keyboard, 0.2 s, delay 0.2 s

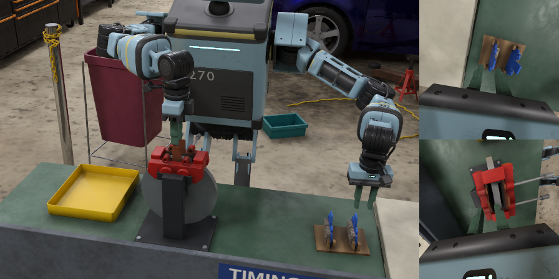R -76 616 1194, 0 100 0, 19 0 98, 24. L 454 794 1154, -1 100 1, -100 -1 10, 26. Base. Camera 932, 1 46 89, 100 -2 0

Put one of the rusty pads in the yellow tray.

R> f18 L> a7 f14 w1
